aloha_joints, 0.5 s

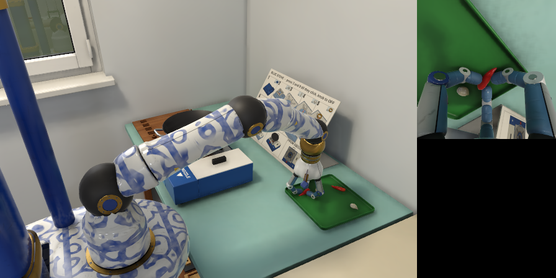R joints 3 68 22 59 -19 53 -88, 673 104 3, 4 9 -99, -26 96 8, 17, tips 0 -17 131, 14 8 132, -14 9 133. Torso joints 525. Base. Camera 56 -608 738, 32 81 -50, 92 -39 -5
[0.047, 1.183, 0.379, 1.031, -0.329, 0.928, -1.541, 0.12, 0.000, -0.017, 0.131, 0.014, 0.008, 0.132, -0.014, 0.009, 0.133, 0.525, 0.000, 0.000, 0.000]

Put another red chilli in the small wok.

[0.047, 1.189, 0.380, 1.028, -0.328, 0.926, -1.543, 0.00, 0.000, -0.014, 0.130, 0.010, 0.006, 0.129, -0.010, 0.005, 0.129, 0.525, 0.000, 0.000, 0.000]
